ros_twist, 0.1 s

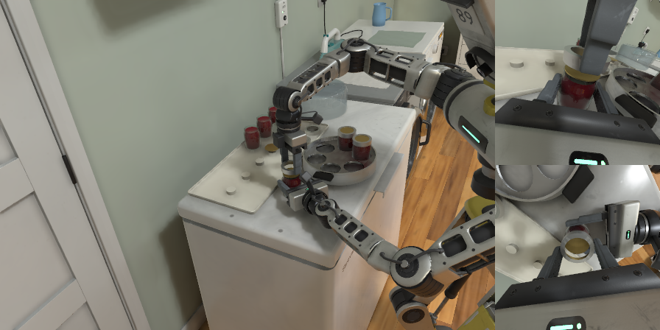R 475 -256 958, 0 0 -100, -41 91 0, 59. L 477 -261 897, 37 -92 -9, -93 -37 0, 59. Base. Camera 566 759 1619, 3 -84 -54, -99 3 -10

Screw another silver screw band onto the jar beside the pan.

right_twist: {linear: {x: -0.001, y: 0.004, z: -0.040}, angular: {x: 0.00, y: 0.00, z: 0.00}}
right_gripper: {position: 0.048}
left_twist: {linear: {x: 0.000, y: 0.000, z: 0.000}, angular: {x: 0.00, y: 0.00, z: 0.00}}
left_gripper: {position: 0.048}
cmd_vel: {linear: {x: 0.000, y: 0.000}, angular: {z: 0.00}}
